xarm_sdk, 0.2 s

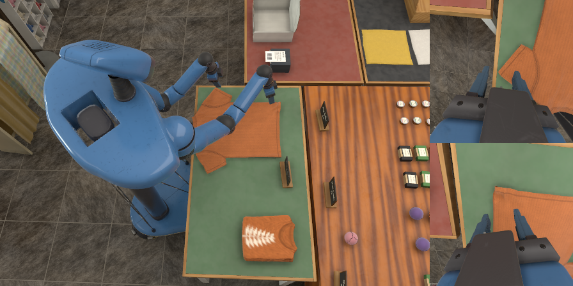R 692 -138 97, 16 -14 -98, -47 -88 5, 53. L 559 128 97, 27 -8 -96, -72 -67 -14, 53. Base. Camera -146 -776 1699, 25 35 -90, 76 -65 -5
right.set_servo_cartesian([691.7, -137.7, 97.1, 177.1, -11.9, -27.5])
right.set_gripper_position(482)
left.set_servo_cartesian([559.2, 128.4, 96.9, -171.7, -13.9, -49.1])
left.set_gripper_position(477)
base.move(0.0, 0.0, 0.0)

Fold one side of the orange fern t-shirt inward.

right.set_servo_cartesian([695.2, -137.0, 93.3, 178.3, -11.4, -33.6])
right.set_gripper_position(509)
left.set_servo_cartesian([556.4, 121.4, 92.7, -172.8, -14.4, -46.9])
base.move(0.0, -0.1, 0.0)
